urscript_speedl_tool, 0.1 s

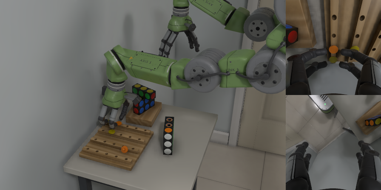R 132 552 1240, 0 100 0, -88 0 -48, 126, tips 18 -74 147, 18 74 147, -18 74 147, -18 -74 147. L -120 707 986, -13 99 5, -39 0 -92, 30, tips 18 23 131, 18 -23 131, -18 -23 130, -18 23 130. Base. Camera 1518, -1 52 86, 100 2 0

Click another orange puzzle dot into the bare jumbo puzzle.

speedl(in_tool([0.000, 0.000, 0.000, 0.00, 0.00, 0.00]), a=5) # right
rq_move(0) # right
set_thumb([0.000, 0.000, 0.000]) # right
set_index([0.000, 0.000, 0.000]) # right
set_middle([0.000, 0.000, 0.000]) # right
set_ring([0.000, 0.000, 0.000]) # right
speedl(in_tool([0.003, -0.002, 0.009, 0.00, 0.00, 0.00]), a=5) # left
rq_move(199) # left
set_thumb([0.000, -0.033, -0.008]) # left
set_index([0.000, 0.024, -0.002]) # left
set_middle([0.000, 0.026, 0.000]) # left
set_ring([0.000, -0.026, -0.001]) # left
set_base([0.000, 0.000, 0.00])
